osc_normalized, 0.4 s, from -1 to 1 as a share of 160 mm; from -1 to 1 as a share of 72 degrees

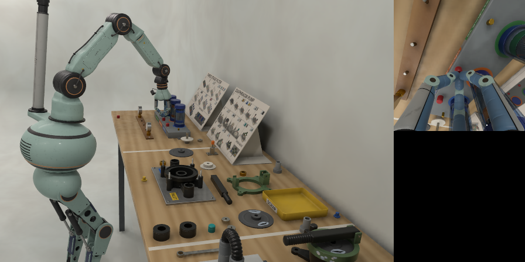R 507 -54 71, 7 -4 -100, 87 -48 8, 0, tips 0 -8 146, 7 4 146, -7 4 146. Base. Camera -839 -1660 641, 68 67 -30, 71 -70 5

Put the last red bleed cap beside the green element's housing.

[0.000, 0.000, 0.062, 0.000, 0.000, 0.000, 0.69, 0.000, -0.041, 0.004, 0.042, 0.020, 0.004, -0.041, 0.021, 0.008, 0.000, 0.000, 0.000]
